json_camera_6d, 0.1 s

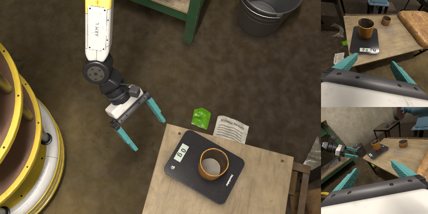R -190 348 1029, 67 -38 64, 57 82 -11, 110. L -40 76 1237, 48 71 52, -68 68 -29, 110. Camera 1319, 4 -36 -93
{"right": {"position": [-0.190, 0.348, 1.029], "rotation": [0.482, -0.438, -0.759, 0.569, 0.815, -0.110], "gripper": 0.110}, "left": {"position": [-0.040, 0.076, 1.237], "rotation": [0.555, 0.209, -0.805, -0.677, 0.677, -0.291], "gripper": 0.110}}

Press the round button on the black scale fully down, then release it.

{"done": true}
